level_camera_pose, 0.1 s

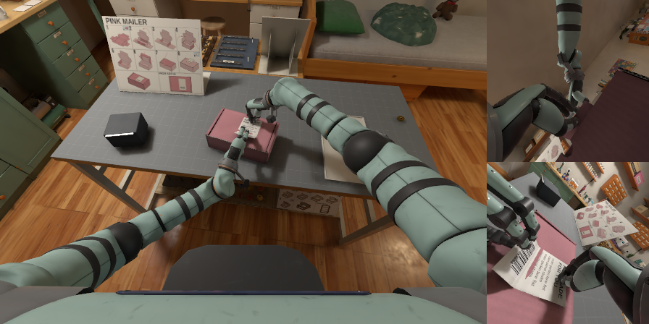R 34 539 540, -6 100 4, -81 -7 58, 0, tips 10 39 102, 18 39 104, 3 41 104. L 4 523 452, 22 33 92, -25 93 -27, 11, tips 12 -30 102, 17 -54 105, 3 -54 105. Base. Head 0 55. Camera 625, 0 84 55, 100 0 0
R509635385494600504419493558000t500500500i500500500m500500500 L501631363522533592475593473011t500500500i500500500m500500500 B500500500 E500500

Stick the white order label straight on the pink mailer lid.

R509636385494600504419493558000t504512495i499492496m500497499 L501631363522533592475593473029t501516502i500498500m500498500
